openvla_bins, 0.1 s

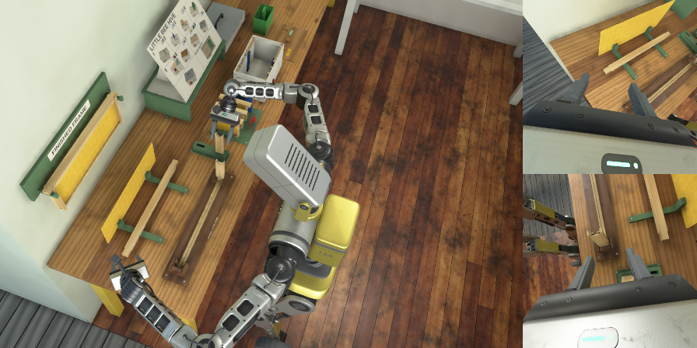R -162 -142 1929, -24 90 37, -94 -31 13, 57. L -447 295 1605, -36 -22 91, 90 -34 28, 70. Base. Camera 1781, 6 -53 -85

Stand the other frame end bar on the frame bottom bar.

127 115 139 126 127 128 131 128 128 128 128 128 128 163 128 128 128
